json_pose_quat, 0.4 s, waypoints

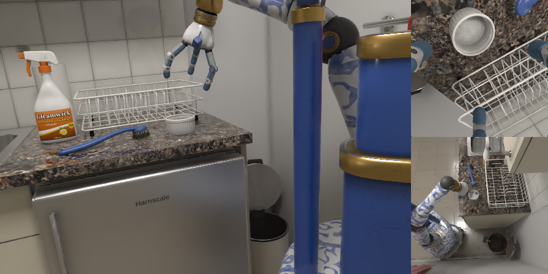R 120 498 1076, 5 42 -90, 12 90 43, 112, tips 0 -64 147, 56 32 147, -55 32 147. Camera -665 72 1133, 87 43 -26, 42 -90 -8
{"arm": {"position": [0.120, 0.498, 1.076], "rotation": [0.010, 0.062, 0.974, 0.218], "gripper": 0.112, "thumb": [0.000, -0.064, 0.147], "index": [0.056, 0.032, 0.147], "middle": [-0.055, 0.032, 0.147]}}

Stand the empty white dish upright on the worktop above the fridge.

{"done": true}
